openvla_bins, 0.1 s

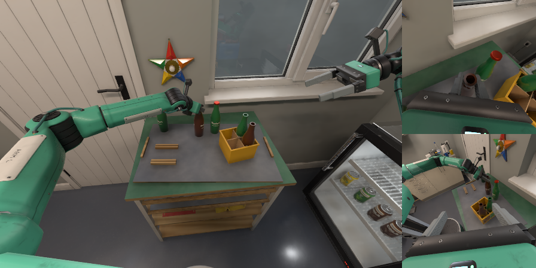R 359 -140 489, -86 28 42, 19 -59 79, 110. L -6 -128 800, 46 3 89, 81 39 -43, 27. Camera 628, 0 -73 -68

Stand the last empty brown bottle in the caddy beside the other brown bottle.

128 128 128 128 128 128 255 128 128 128 128 128 128 0
